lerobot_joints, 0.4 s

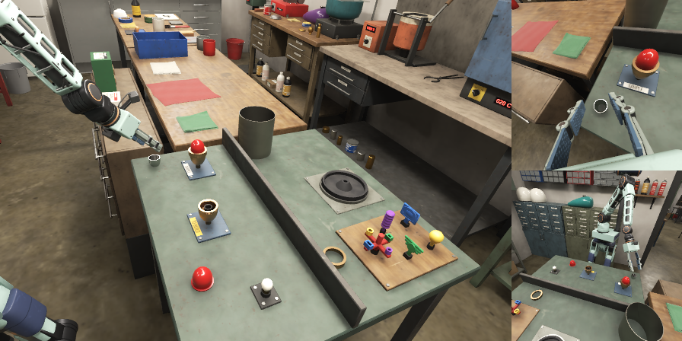R joints -67 32 -20 121 145 15 41, 413 450 91, 42 49 -76, 76 -65 -1, 56. Torso joints 408. Base. Camera 528 -473 635, 21 79 -58, 98 -20 8
{"j1.pos": -66.7, "j2.pos": 32.3, "j3.pos": -20.2, "j4.pos": 120.8, "j5.pos": 145.4, "j6.pos": 14.7, "j7.pos": 41.0, "grip.pos": 41, "t1.pos": 408.3, "forward.pos": 0.0, "left.pos": 0.0, "turn_left.pos": 0.0}

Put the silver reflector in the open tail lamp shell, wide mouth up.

{"j1.pos": -68.3, "j2.pos": 38.8, "j3.pos": -22.2, "j4.pos": 118.6, "j5.pos": 148.8, "j6.pos": 18.7, "j7.pos": 40.4, "grip.pos": 41, "t1.pos": 408.3, "forward.pos": 0.1, "left.pos": 0.0, "turn_left.pos": 0.0}
